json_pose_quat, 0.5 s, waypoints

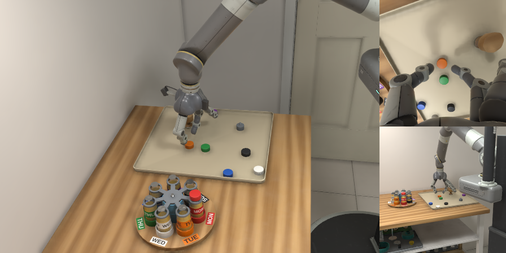R 693 -76 58, 10 -4 -99, -54 -84 -2, 41, tips 0 -33 176, 30 124 157, 0 31 178, -30 125 157. Camera 649 1055 864, 3 -82 -57, -100 2 -8
{"arm": {"position": [0.693, -0.076, 0.058], "rotation": [0.007, 0.958, -0.280, 0.052], "gripper": 0.041, "thumb": [0.000, -0.033, 0.176], "index": [0.030, 0.124, 0.157], "middle": [0.000, 0.031, 0.178], "ring": [-0.030, 0.125, 0.157]}}

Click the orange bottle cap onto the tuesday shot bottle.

{"arm": {"position": [0.692, -0.076, 0.037], "gripper": 0.025, "thumb": [0.000, -0.026, 0.176], "middle": [0.000, 0.022, 0.178]}}
